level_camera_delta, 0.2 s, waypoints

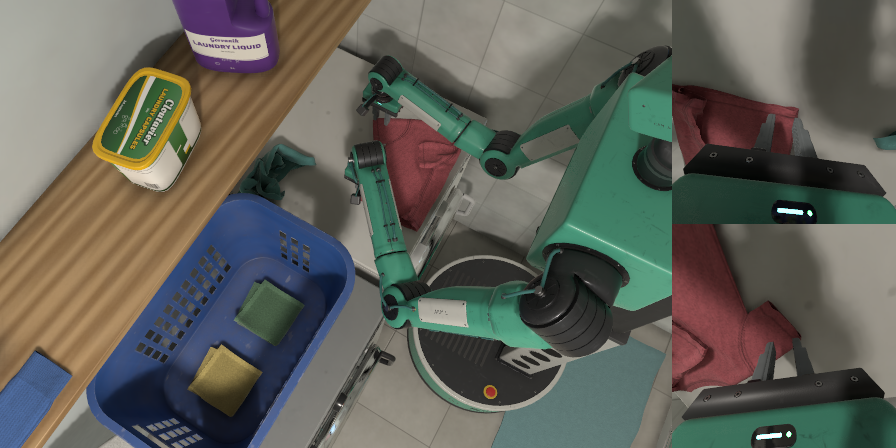R 112 1363 871, 2 100 -1, -85 2 52, 26. L 58 1361 628, 0 100 0, -86 0 50, 26. Base. Camera 1403, -2 93 36, 100 2 0

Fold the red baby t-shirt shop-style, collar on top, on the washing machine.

R498502501500500500500 L498502500500500500497 B500499500
